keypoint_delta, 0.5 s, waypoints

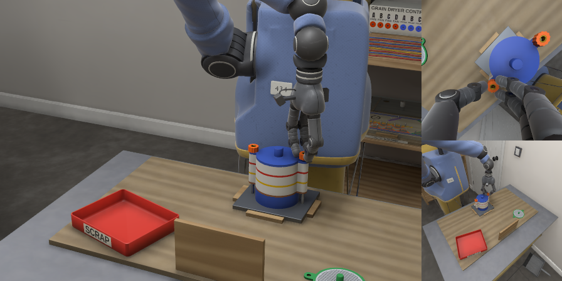R 221 701 1500, 0 100 -1, -28 1 96, 13, tips 0 -19 176, 15 17 178, -15 17 178. Base. Camera 874, 0 41 91, 100 1 0

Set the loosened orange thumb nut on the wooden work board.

R501500501510500526491500475t500515494i500490496m500490496 B500500500
